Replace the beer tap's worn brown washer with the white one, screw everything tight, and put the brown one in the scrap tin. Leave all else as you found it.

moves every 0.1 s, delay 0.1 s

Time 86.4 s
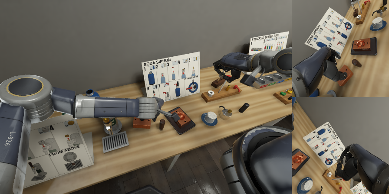C549 R579589358511594532446479581009t518530606i518562608m506545564r490542558l478541552e620570254 L511636340500600507455506411030t515483625i515419626m506457574r490460566l478461560e424559298 E483549

L482487494503518501500t500498500i500505500e474485490
L482486494503518500500i500504500e477481489
L482488494502519500500t501500500i500503500e479480488
L482489494502519500500t501495499i501508499m500500499r500500499l500500499e483480488
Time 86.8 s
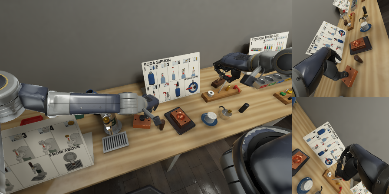C549 R579588357511594532446479581009t518530606i518562608m506545564r490542558l478541552e620569254 L503630338501599511432509427025t515481625i515426626m506457574r490460566l478461560e413550293 E483549

L483489494503519501500t500498500i500501500m501500500r500499500l501500500
L483489494503518501500r500499500
L484489495503518500500i499497500m500500501l500500501
L483490494503518500500
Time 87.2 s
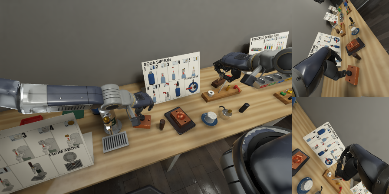C549 R579588357511594532446479581009t518530606i518562608m506545564r490542558l478541552e620569254 L496625337504599515414511449022t515479624i515428626m507457574r490459566l479461559e406543288 E483549

L480489493506518500500
L477487491509517500500r500501500
L476486490510516500500
L476487491511516500500
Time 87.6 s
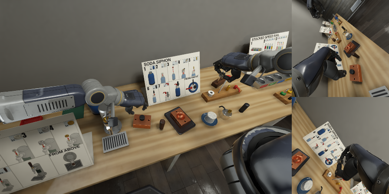C549 R579588357511594532446479581009t518530606i518562608m506545564r490542558l478541552e620569254 L489621334508597522405514471022t515479625i515427625m506457575r490459566l478461560e395552281 E483549

L476489492511516500500e476525475
L477491492511515500500
L478493492512515500500
L478494492512515500500
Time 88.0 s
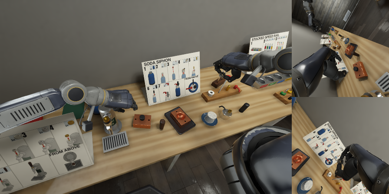C549 R579588358511594532446479581009t518530606i518562608m506545564r490542558l478541552e620569254 L478615332516592537402517499022t515479625i515427625m506457575r490460566l478461560e382566267 E483549

L479494493511515500500
L480495493511515500500e493520481
L481497494511515500500e495519483
L481497494511515500500e497520484
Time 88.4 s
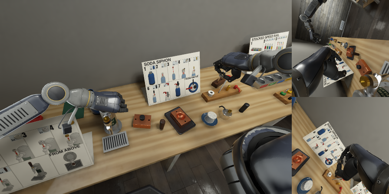C549 R579588358511594532446479581009t518530606i518562608m506545564r490542558l478541552e620569254 L470612329526584547404516525022t515479625i515427625m506457575r490460566l478461560e379576258 E483549

L481497494512515499500e498517485
L481497494512515499500
L481497494511515500500
L482498495511515500500
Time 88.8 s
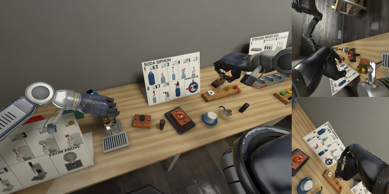C549 R579588358511594532446479581009t518530606i518562608m506545564r490542558l478541552e620569254 L463611328537576554412511545022t515479625i515427625m506457575r490460566l478461560e378582253 E483549

L484500495511515500500
L485503496511514500500
L488510496507510500500e501506496
L491516496504505500500e501506496
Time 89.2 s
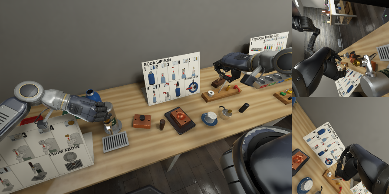C549 R579588358511594532446479581009t518530606i518562608m506545564r490542558l478541552e620569254 L456611326551565556425501566022t515479625i515427625m506457575r490460566l478461560e379587249 E483549

L495521497e502509496
L498523498
L499522499
L499520499
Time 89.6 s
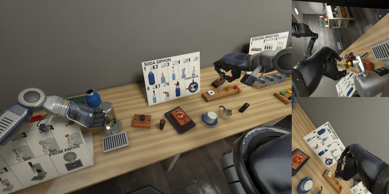C549 R579588358511594532446479581009t518530606i518562608m506545564r490542558l478541552e620569254 L454619325552564556427500568022t515479625i515427625m506457575r490460566l478461560e380591247 E483549

L500512499
hold
hold
hold
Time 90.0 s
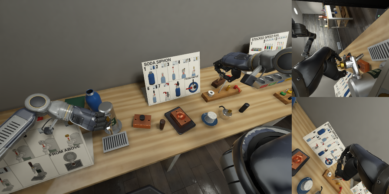C549 R579588358511594532446479581009t518530606i518562608m506545564r490542558l478541552e620569254 L454625325552564556427500568022t515479625i515427625m506457575r490460566l478461560e381594247 E483549

hold
hold
hold
L499499499
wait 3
L501500499t500491500i500509500
Lt500487500i500512500
Lt500496500i500505500
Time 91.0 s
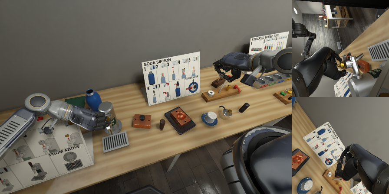C549 R579588358511594532446479581009t518530606i518562608m506545564r490542558l478541552e620569254 L454625325552564556427500568016t515475625i515431626m506457575r490460566l478461560e381594247 E483549

L500499499500499500500t501488496i502512496m500500498r500499499l501500499
Lt503470487i505530486m500500497r500500497l501500497
L500500499t506455475i509543474m500500497
L500500499500499500500t506455474i507544473m500500497r500500497l501500497
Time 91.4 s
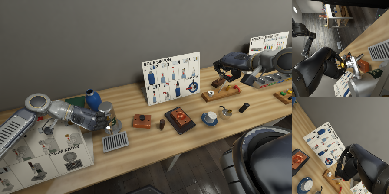C549 R579588358511594532446479581009t518530606i518562608m506545564r490542558l478541552e620569254 L454625325552564556426500567008t516470624i519436625m506457572r490460564l479461558e381594247 E483549

L500500499t506455474m500500497r500500497l501500497
Li508544473m500500497r500500497
Lt506457475m500500497r500500497l500500498
Rt499501499i501495498 L502499499501499500500m500500497r500500497l500500498
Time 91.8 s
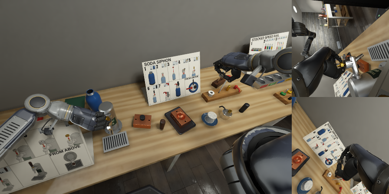C549 R579588358511594532446479581009t518530606i518562608m506545564r490542558l478541552e621569254 L454625325551565557426500567007t516467623i516434625m506457569r490460561l479461555e381594246 E483549

L502499499501498500500
L503499499500492500500m500500497r500499498l500499498e497499491
L504499498500485500500
L504499498500482500500
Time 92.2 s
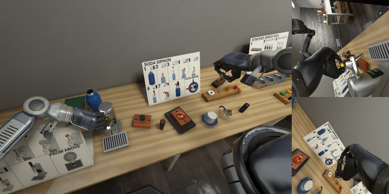C549 R579588358511594532446479581009t517530606i518562608m506545564r490542558l478541552e621569254 L454625325546565561420500560007t515468623i516435624m506457565r491460558l479460552e381594244 E483549

L504499499500482500500t508457475m500499498r499499499l500499499
L504499500501482500500e497499483
L504499500501481499500e496496484
L504499501501481499500m500499500r500498499l500499499
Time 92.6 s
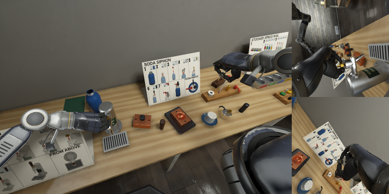C549 R579588358511594532446479581009t517530606i518562608m506545564r490542558l478541552e621569255 L454625325526565572406500535008t514468623i516435624m506456563r490459557l478459551e379594234 E483549

L504499501501481500500
L504499501500481500500
L503499501500482500500
L503499501501482500500
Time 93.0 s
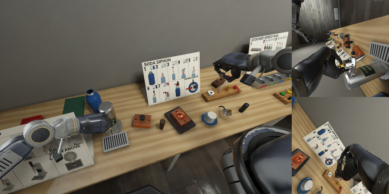C549 R579588358511594532446479581009t517530606i518562608m506545564r490542558l478541552e621569255 L455625325506565576400499508008t515468623i516435624m506455563r490457556l478458550e376590232 E483549

L504499501501483500500
L502499502501489499500e507514499
L501499502
hold
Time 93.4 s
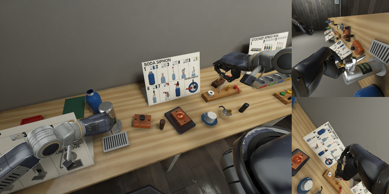C549 R579588358511594532446479581009t517530606i518562608m506545564r490542558l478541552e620569255 L455625325494565576400500492008t516468623i516435624m506455563r490457556l478458550e378594231 E483549

hold
L501498503496495499500t506462480i507539480
L502497504490488498500t505469486i506532486m500500499
L502497505486483497500t504473489i504528489
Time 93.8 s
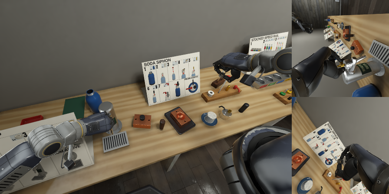C549 R579588358511594532446479581009t517530606i518562608m506545564r490542558l478541552e621569255 L455625325491568572401500487008t516468623i516435624m506455563r490457556l478458550e379595232 E483549

L502497505483480496500t503476491i504525491
R500500500 L501497506481477493500t502478492i503523492
L500498506481476491500t502479492i501521492
L498498505481476490500t501479493i502520493
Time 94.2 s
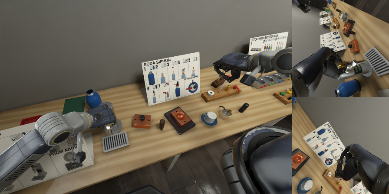C549 R579588358511594532446479581009t517530606i518562608m506545564r490542558l478541552e620569255 L456625325478588543411500454009t518470624i515436625m506455562r490457556l478458550e385601247 E483549

L497498505482475488500t500480493i503519493
L497498505483475487500t500481494i503518494m500500501
L496498504485476485500t500482494e507503511
L495498504487477485500t499482494
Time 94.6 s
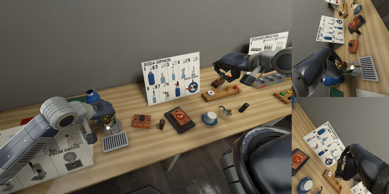C549 R579588358511594532446479581009t517530606i518562608m506545564r490542558l478541552e620569255 L456624326488599512433500426009t518470624i516436625m506455563r490457556l478458550e389602254 E483549

L495499503489478486500i502517494
L496499502494476491500
L497499501499471497500
L497499500500463500500
